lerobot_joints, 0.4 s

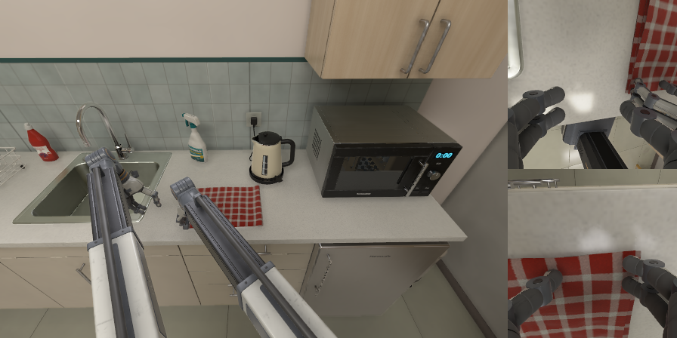R joints -47 87 255 -5 -75 -54, 566 343 21, 21 9 -97, -21 98 4, 59, tips 0 -39 145, 12 37 146, -12 37 146. L joints 41 93 228 19 -104 64, 551 508 99, 6 -37 -93, 21 -91 37, 54, tips 0 36 145, 12 -35 146, -12 -35 146. Torso joints 691. Camera 46 16 763, 76 13 -63, 16 -99 0
{"right_j1.pos": -46.6, "right_j2.pos": 87.3, "right_j3.pos": 255.2, "right_j4.pos": -5.4, "right_j5.pos": -75.2, "right_j6.pos": -54.4, "right_grip.pos": 47, "right_thumb_x.pos": 0.0, "right_thumb_y.pos": -38.7, "right_thumb_z.pos": 145.4, "right_index_x.pos": 11.5, "right_index_y.pos": 37.5, "right_index_z.pos": 146.4, "right_middle_x.pos": -11.5, "right_middle_y.pos": 37.4, "right_middle_z.pos": 146.4, "left_j1.pos": 41.2, "left_j2.pos": 93.2, "left_j3.pos": 227.7, "left_j4.pos": 18.8, "left_j5.pos": -104.4, "left_j6.pos": 64.5, "left_grip.pos": 43, "left_thumb_x.pos": 0.0, "left_thumb_y.pos": 36.3, "left_thumb_z.pos": 145.1, "left_index_x.pos": 11.5, "left_index_y.pos": -35.0, "left_index_z.pos": 146.4, "left_middle_x.pos": -11.5, "left_middle_y.pos": -35.1, "left_middle_z.pos": 146.3, "t1.pos": 691.2}

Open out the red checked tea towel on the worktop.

{"right_j1.pos": -46.3, "right_j2.pos": 87.1, "right_j3.pos": 253.4, "right_j4.pos": -5.0, "right_j5.pos": -74.7, "right_j6.pos": -54.6, "right_grip.pos": 35, "right_thumb_x.pos": 0.0, "right_thumb_y.pos": -28.6, "right_thumb_z.pos": 143.3, "right_index_x.pos": 11.5, "right_index_y.pos": 30.6, "right_index_z.pos": 145.2, "right_middle_x.pos": -11.5, "right_middle_y.pos": 29.2, "right_middle_z.pos": 145.4, "left_j1.pos": 41.2, "left_j2.pos": 93.2, "left_j3.pos": 227.8, "left_j4.pos": 18.8, "left_j5.pos": -104.4, "left_j6.pos": 64.5, "left_grip.pos": 43, "left_thumb_x.pos": 0.0, "left_thumb_y.pos": 36.4, "left_thumb_z.pos": 145.1, "left_index_x.pos": 11.5, "left_index_y.pos": -36.0, "left_index_z.pos": 146.2, "left_middle_x.pos": -11.5, "left_middle_y.pos": -36.0, "left_middle_z.pos": 146.1, "t1.pos": 691.0}
